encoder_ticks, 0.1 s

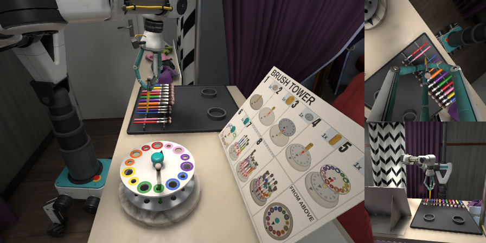R joints 109 38 -103 97 -71 92 119, 469 -105 153, -16 -2 -99, -47 88 6, 3, tips 0 -6 198, 11 6 199, -5 2 198. Torso joints 330. Base. Camera 636 -796 466, -5 83 -56, 100 6 0
3292,2480,879,3153,1242,3092,3402,3,0,-6,198,11,6,199,-5,2,198,330,0,0,2048

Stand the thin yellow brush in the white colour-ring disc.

3293,2461,883,3103,1245,3105,3373,0,0,-2,197,1,0,195,2,2,196,330,0,0,2048
